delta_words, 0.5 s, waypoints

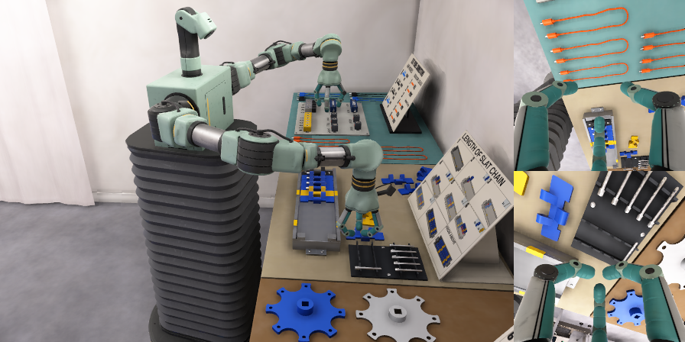R 254 719 1008, 0 100 1, -16 1 -99, 19, tips 0 -16 133, 12 7 132, -20 12 133. L 268 592 1726, 0 100 0, 97 0 25, 71, tips 0 44 146, 38 -22 146, -37 -21 146. Base. Camera 807, -2 45 89, 100 4 0

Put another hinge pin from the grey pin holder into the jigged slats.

R right 16 down 56 near 66 ccw 2 close 11t500504498i496497498m510494498 L right 0 open 1t500500500i500500500m500500500 B500500500
